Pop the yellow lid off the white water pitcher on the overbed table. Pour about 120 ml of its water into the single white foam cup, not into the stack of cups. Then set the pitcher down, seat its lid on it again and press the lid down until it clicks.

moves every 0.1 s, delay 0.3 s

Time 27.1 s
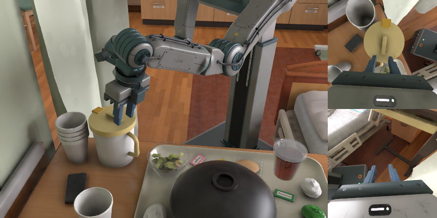C534 R474673532544568441420500440035e520660616 L470628427479597516564501577034e544608475

L515501490512500515500
L512500492510500512500
L508499495506500507500
hold
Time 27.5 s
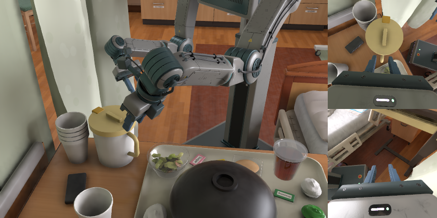C534 R474673532544568441420500440035e520660616 L476629422462587531564500577034e556610467

hold
hold
hold
hold
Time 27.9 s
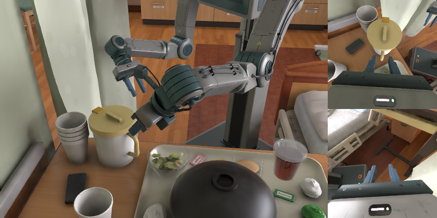C534 R474673532544568441420500440035e520660616 L480630419453579539564499577034e562611464

hold
L500498502
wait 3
L500508503
L498518505499501499500
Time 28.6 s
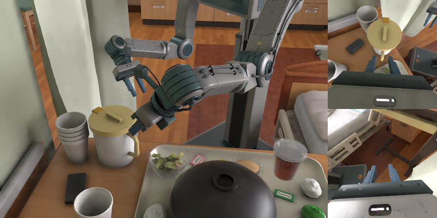C534 R474673532544568441420500440035e520660616 L479630419453579539564500577034e561611464

L496530506498501499500
L495536507498501498500
L494540508498501498500
L493540509
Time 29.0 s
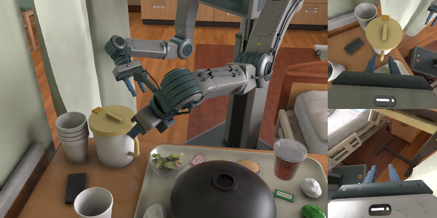C534 R474673532544568441420500440035e520660616 L479634420454580539564500577034e562612465

L492536509498500499500
L492531509
L493524508
L495517506
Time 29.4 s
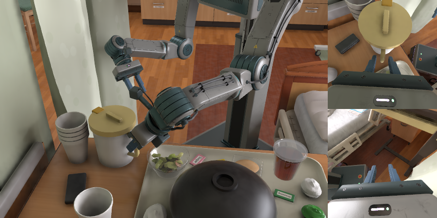C534 R474673532544568441420500440035e520660616 L477648422456581538565500576034e560616468

L497509504
hold
hold
L501498502500500500465
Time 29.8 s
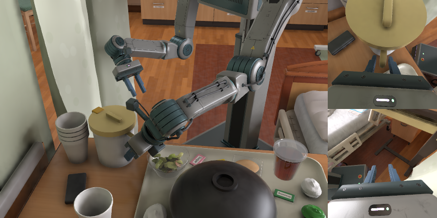C534 R474673532544568441420500440035e520660616 L474657424456582537565500576034e559618471

hold
hold
hold
hold
hold
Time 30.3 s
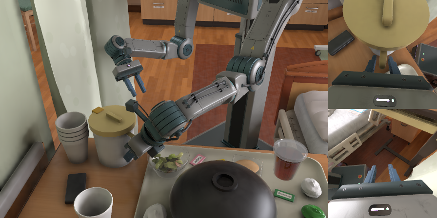C534 R474673532544568441420500440035e520660616 L474657424456582537565500576033e559618471

hold
hold
L501490502
L502481504
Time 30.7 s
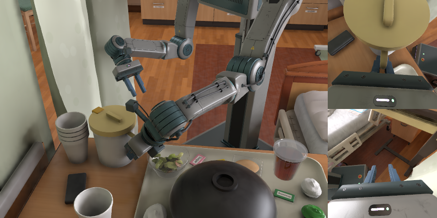C534 R474673532544568441420500440035e520660616 L474657424456582537565500576011e559618471

L503470506
L504464507
L505464507
L504469506
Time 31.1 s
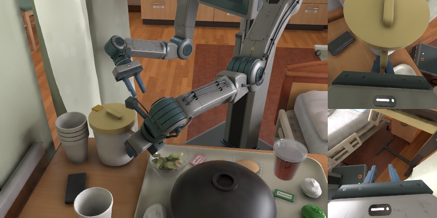C534 R474673531544568441420500440035e520660616 L474654425457582537565500576012e559619471

L503480504
L501489502
hold
hold
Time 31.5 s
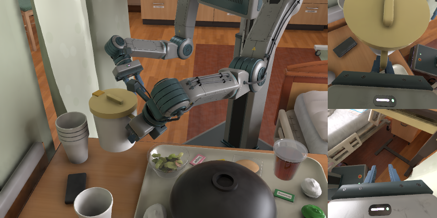C534 R474673532544568441420500440035e520660616 L476643427456582537565500576012e560619471

hold
L503500510
L506504519
L510510533501501501500
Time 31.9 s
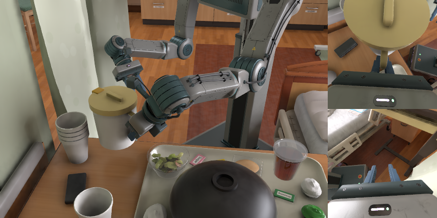C534 R474673532544568441420500440035e520660616 L476642427456582537565500576012e560618471

L513513543
L516516552
L517517557501500501500
L517518558
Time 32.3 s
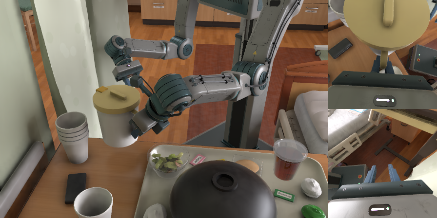C534 R474673532544568441420500440035e520660616 L478645433456582537565500576012e563624474

L517519558
L517520557501500501500
L517522556
L517528553501501501500
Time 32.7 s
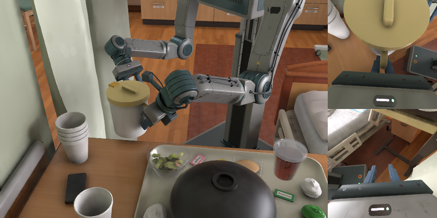C534 R474673532544568441420500440035e520660616 L484652452456582537565501576012e572638485

L515534549501502501500
L514541543501503501500
L512547536501503501500
L511551532501504501500
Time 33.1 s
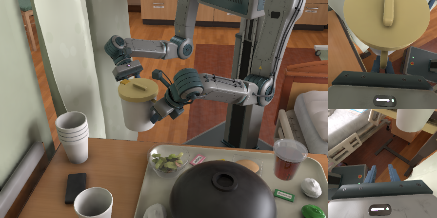C534 R474673532544568441420500440035e520660616 L490661471456582537565501576012e580650499

L510553529501504500500
L510553529500505501500
L509553528500504501500
L506551531500505501500
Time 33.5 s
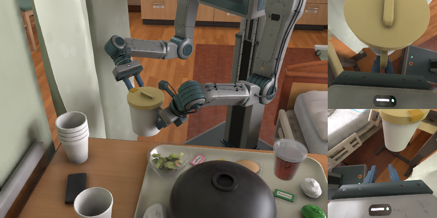C534 R474673532544568441420500440035e520660616 L494678484457581540568500573012e587657513

L502548535501506500500
L494538541501508501500
L487527544501509501500
L484514539500508501500
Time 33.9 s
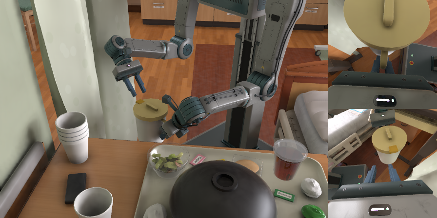C534 R474673532544568441420500440035e520660616 L497697494459581542572501569012e591660524

L486505530500506501500
L491499517
hold
hold
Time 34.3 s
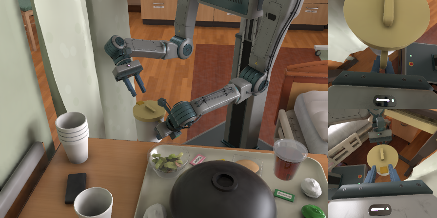C534 R474673532544568441420500440035e520660616 L493707508464581545579501562012e587661535

hold
L501498501501500500500
hold
R502500500
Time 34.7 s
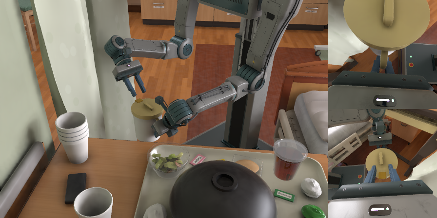C534 R474673532544568441420500440035e520660616 L491707511464581546580501560012e584660538

R505505497500500501500
R508510494
R511515491
R512517490500500501500
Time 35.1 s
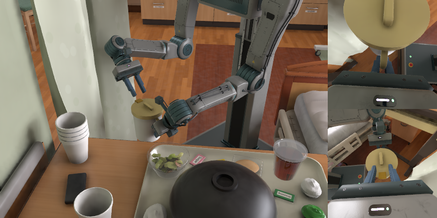C534 R474673532544568441420500440035e520660616 L492708511465581546580500560012e584660538

R511515491 L500497500
R509512493
R506507497500501501500
R503503499
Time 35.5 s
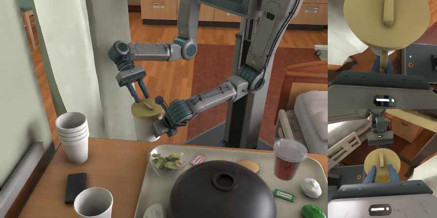C534 R478679528544568441420499440035e524660614 L492708511465581546580500560012e584660538

hold
R500499501500500500465
hold
hold
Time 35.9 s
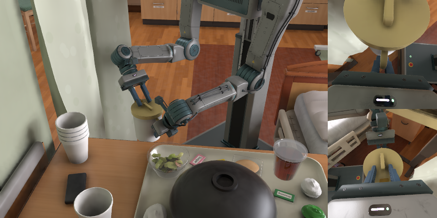C534 R479681527543569441420499440035e527660613 L491708511465582546580500560012e584660538

R501499500
hold
hold
hold
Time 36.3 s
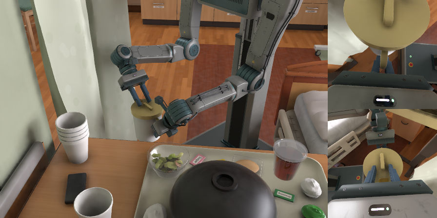C534 R479681527543569441420499440029e527660613 L491708511465582546580500560012e584660538

hold
hold
hold
R501494501
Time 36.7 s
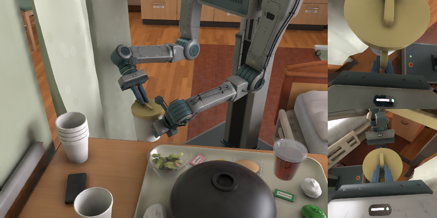C534 R479681527543569441420499440011e527660613 L491708511465582546580500560012e584660538

R500490502
R499486503
R499484503
R498482504
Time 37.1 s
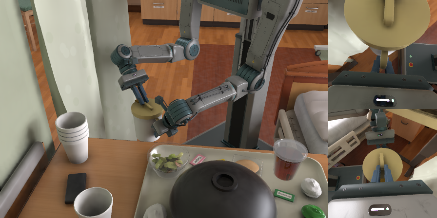C534 R479681527542569441420499441011e527660613 L491707511465581546580501560012e584660538

R498485504
R499489503
hold
hold
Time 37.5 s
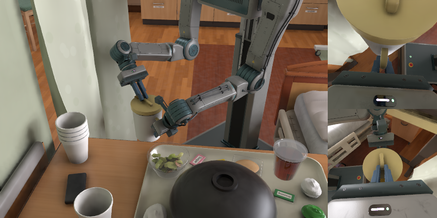C534 R479676528543569441420499440011e526660612 L491707511465581546580500560012e584660538

hold
R497495510 L500498493
R494491520 L500498484
R490487532 L499497470
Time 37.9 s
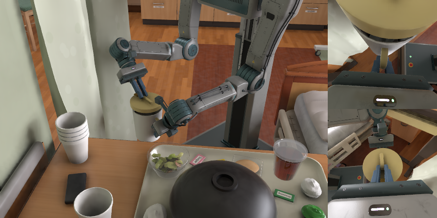C534 R479674528543569441420499440011e526660612 L491707511465581546580500560012e584660538

R488486538 L498494461500499501500
R489486538 L496482455500495501500
R490488533 L497468456500490500500
R494491521 L497451466500485500500
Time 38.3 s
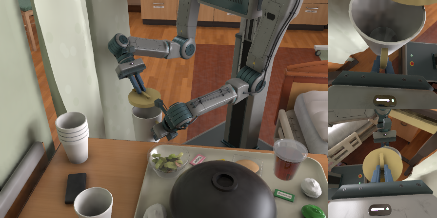C534 R476672535543569441420499441011e523660618 L491707504465581546580500560012e584660534

L498440478500481500500
L499435485500479501500
L501435486501479501500
L503438478501481501500
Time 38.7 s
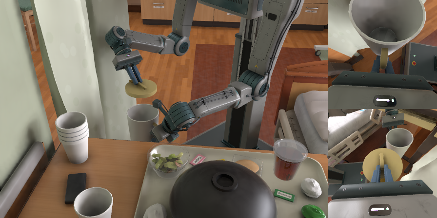C534 R473668545543569441420499440011e517661630 L489696490459582541572500570012e583658522

L506442469501483500500
R501499500 L508448459501485500500
L510452454500486500500
L511454451500487501500
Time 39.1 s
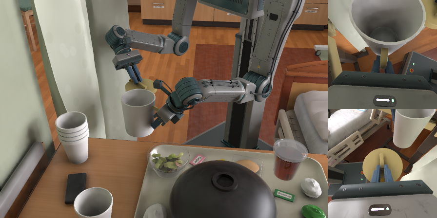C534 R473668546543569441420499440011e517661630 L489674483450582530552500585012e585658520

L512454451500488501500
L512455451500488501500
L512455451500488501500
L511456450500487501500
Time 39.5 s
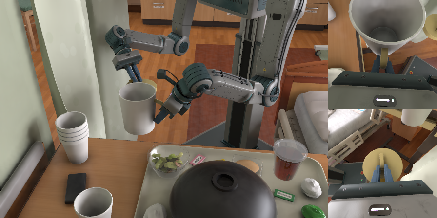C534 R473668546543569441420499440011e517661630 L492658467447582521537500593012e587654505

L511456450500487501500
L511455450500487501500
L511455450500488501500
L506456450500488501500
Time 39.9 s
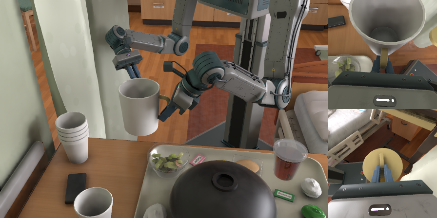C534 R473668546543569441420499440011e517661630 L496643449444582513522500597012e590646488

L498460450499489500500
L480468453499491500500
L464477457499493501500
L451485463500495501500
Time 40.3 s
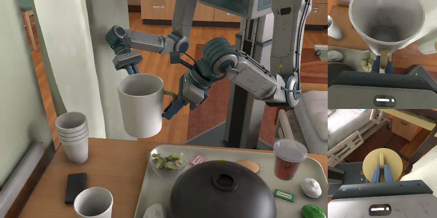C534 R473668546543569441420499440011e517661630 L498629431442582505508499600012e590636474

L446489467
L448492472499498501500
L453493476499498501500
L464494482
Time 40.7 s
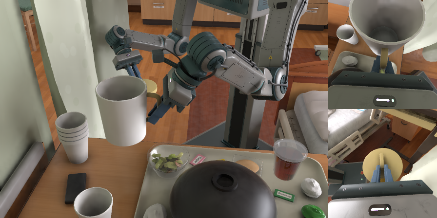C534 R473668545543569441420499440011e517661630 L486622416443582500499499600012e576626468

L474495488499499501500
L486496494
hold
hold
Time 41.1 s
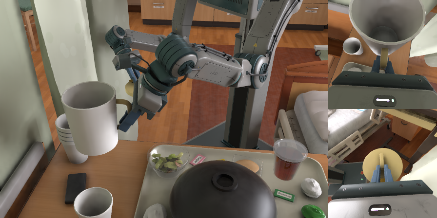C534 R473668546543569441420499440011e517661630 L470620407443582499497499600012e560614467

L500498502
hold
L501498501499500501500
L504497496498499501500
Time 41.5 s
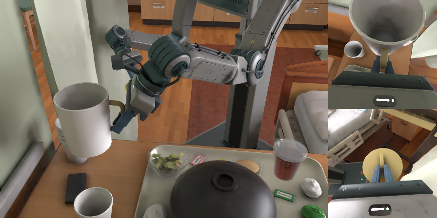C534 R473668546543569441420499440011e517661631 L468620406443582498497500600012e556611467

L507496490496498500500
L512496480494496498500
L516496472492495497500
L522495464489493495500
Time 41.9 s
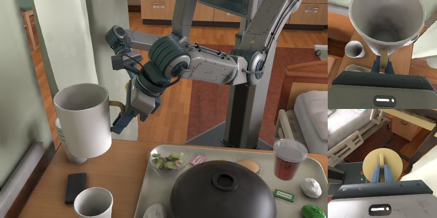C534 R473668546543569441420499440011e517661630 L468620405443582497496501600012e557611467

L525495458487492494500
L528494453486491493500
L529494452486490493500
L529494452485490493500
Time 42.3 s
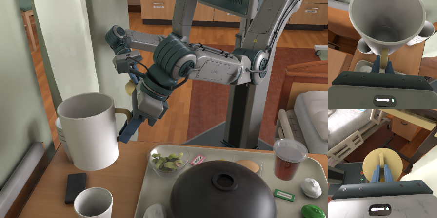C534 R473668546543569441420499440011e517661630 L473620394448584485490512599012e558609465

L528494453485491493500
L524498459485491492500
L520503466486491492500
L514510475486492491500
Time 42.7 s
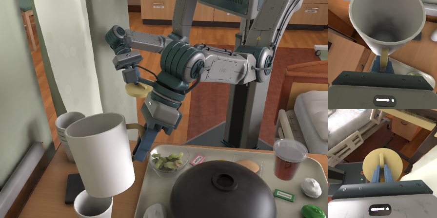C534 R473668546543569441420499440011e517661630 L483619377459584465480530593012e560605462

L509514481486492490500
L506517486487492489500
L505517488487493489500
L504512492486495489500
